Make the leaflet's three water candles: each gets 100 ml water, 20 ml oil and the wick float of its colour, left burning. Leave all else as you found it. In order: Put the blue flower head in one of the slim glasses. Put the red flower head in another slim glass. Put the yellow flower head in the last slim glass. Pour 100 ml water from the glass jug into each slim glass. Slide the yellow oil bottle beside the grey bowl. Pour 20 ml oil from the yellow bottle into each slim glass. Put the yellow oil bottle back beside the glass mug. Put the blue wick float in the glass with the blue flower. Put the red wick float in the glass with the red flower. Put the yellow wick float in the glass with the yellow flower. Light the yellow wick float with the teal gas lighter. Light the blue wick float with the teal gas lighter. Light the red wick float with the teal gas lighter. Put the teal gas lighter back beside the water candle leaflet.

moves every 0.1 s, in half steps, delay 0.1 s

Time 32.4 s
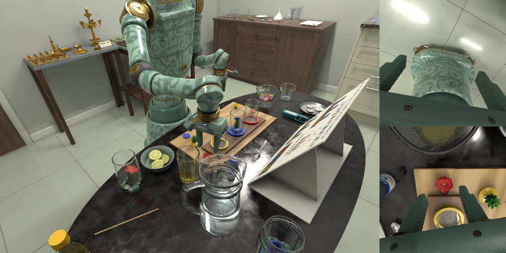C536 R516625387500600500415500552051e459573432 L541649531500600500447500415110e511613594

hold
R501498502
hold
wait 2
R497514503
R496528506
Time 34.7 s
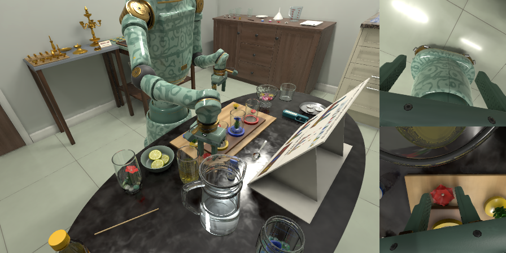C536 R516635388500600500415500553036e460576434 L541649531500600500447500415110e511613594

R500500500500500500497
hold
R501500502500500500497
hold
R498500501499500498497
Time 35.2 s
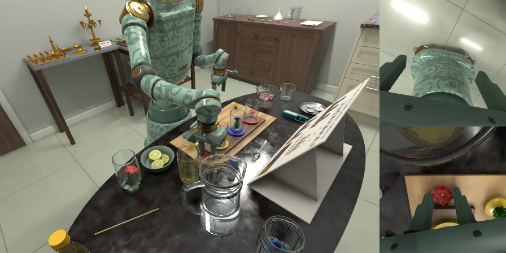C536 R516635388500600500415500553031e460576434 L541649531500600500447500415110e511613594

R498500501
R498500501500500500497
R500500500
R500500500500500500497
R500490500
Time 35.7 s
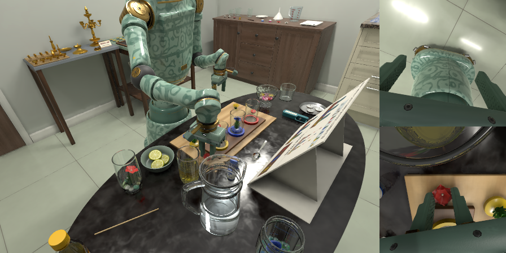C536 R516635388500600500415500553026e459577434 L541649531500600500447500415110e511613594

R500470500500500500497
R500446500
R501424502500500500497
R502410506
R503404512500500500497
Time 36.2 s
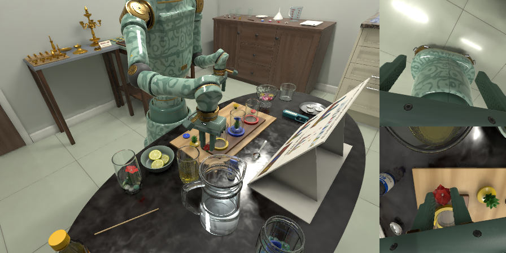C536 R516622388500600500415501553025e458574432 L541649531500600500447500415110e511613594

R506410530
R512422554
R517446575
R521472591
R522492597503500501500
